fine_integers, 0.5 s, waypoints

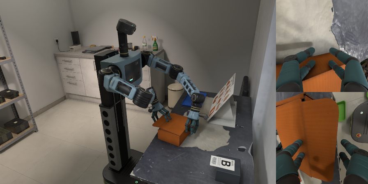R 330 4 76, 43 -5 -90, -90 9 -43, 93, tips 19 -55 131, 19 54 131, -19 54 131, -19 -55 131. L 543 -17 61, -5 -40 -91, -10 -91 41, 34, tips 18 25 131, 19 -25 131, -19 -26 131, -19 25 131. Base. Camera 852 -1106 856, -49 77 -41, 86 51 -7
33028,386,7581,-18820,20857,-4744,9278,1903,-5492,13094,1857,5406,13141,-1857,5418,13090,-1857,-5489,13111,54311,-1749,6077,27187,-1490,-357,3434,1844,2548,13141,1857,-2507,13148,-1857,-2554,13140,-1857,2514,13117,0,0,0

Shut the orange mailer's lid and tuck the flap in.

35566,39,8181,-18678,20543,-5009,9329,1898,-5440,13167,1857,5464,13135,-1857,5431,13127,-1857,-5449,13121,54321,-1747,6051,27208,-1539,-325,3442,1844,2554,13138,1857,-2518,13142,-1857,-2567,13166,-1857,2588,13103,-9,21,2
